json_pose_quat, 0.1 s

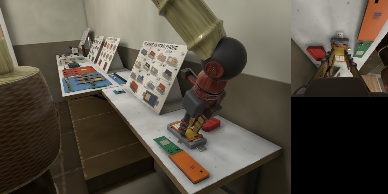R 491 -448 805, 24 47 -85, -97 19 -16, 34. Base. Camera 90 -770 1112, 55 75 -36, 79 -61 -6
{"arm": {"position": [0.491, -0.448, 0.805], "rotation": [0.251, -0.626, 0.731, 0.105], "gripper": 0.034}, "base": [0.000, 0.000, 0.000]}

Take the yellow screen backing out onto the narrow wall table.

{"arm": {"position": [0.491, -0.448, 0.803], "rotation": [0.251, -0.627, 0.731, 0.103], "gripper": 0.031}}
